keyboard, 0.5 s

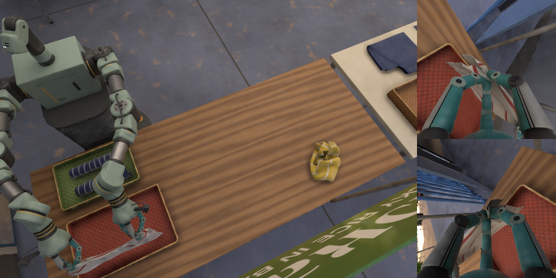R -469 936 -98, 30 67 -68, -28 75 60, 4, tips 0 -4 147, 10 9 147, -10 6 145. L -251 938 1, 31 66 -68, 27 -75 -61, 1, tips 0 9 146, 0 -6 142, -9 -5 146. Base. Camera 1203, 0 93 37, 100 -1 0

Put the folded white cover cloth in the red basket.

R> a1 f15 z4 L> f15 w1 i1 z5
